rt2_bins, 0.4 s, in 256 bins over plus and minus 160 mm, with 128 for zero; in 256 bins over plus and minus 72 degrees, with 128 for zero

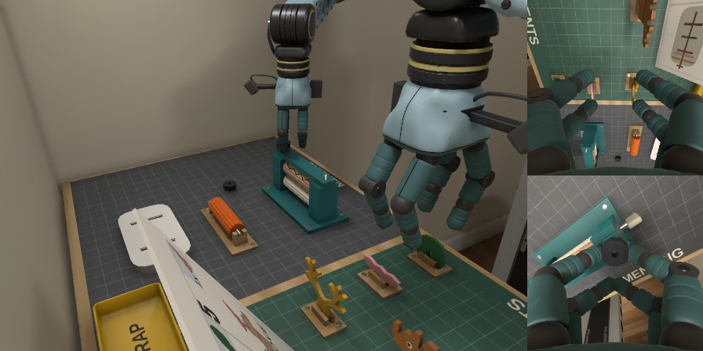R 384 -197 108, 0 0 -100, -24 -97 0, 20, tips 19 -18 130, 19 18 130, -19 4 126, -19 -6 126. L 344 213 194, -1 0 -100, 94 33 0, 40, tips 19 28 131, 19 -28 131, -19 -28 131, -19 28 131. Base. Camera 534 510 411, -11 -88 -46, -99 14 -3

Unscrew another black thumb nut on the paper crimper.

0 128 121 128 128 128 171 244 128 123 132 128 135 136 128 136 136 128 119 136 128 128 128 128 128 128 163 128 128 128 128 128 128 128 128 128 128 128 128 128 128 128
